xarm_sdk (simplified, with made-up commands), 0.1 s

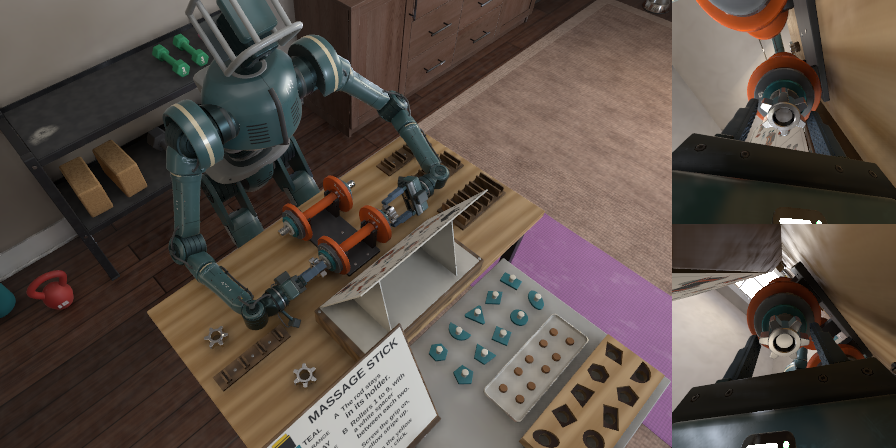R 442 -145 80, 1 100 -1, -52 -1 -85, 68. L 447 142 80, -1 -100 0, 52 0 -85, 68. Base. Camera 1030 -569 1216, -46 39 -79, 67 74 -3
right.set_servo_cartesian([441.8, -145.3, 80.2, -90.8, 31.6, -0.7])
right.set_gripper_position(528)
left.set_servo_cartesian([446.5, 141.6, 80.3, -90.3, 31.5, 179.3])
left.set_gripper_position(527)
base.move(0.0, 0.0, 0.0)

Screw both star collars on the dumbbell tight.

right.set_servo_cartesian([441.8, -145.3, 80.2, -90.8, 17.4, -0.7])
left.set_servo_cartesian([446.5, 141.6, 80.3, -90.2, 17.4, 179.3])
base.move(0.1, 0.1, 0.0)
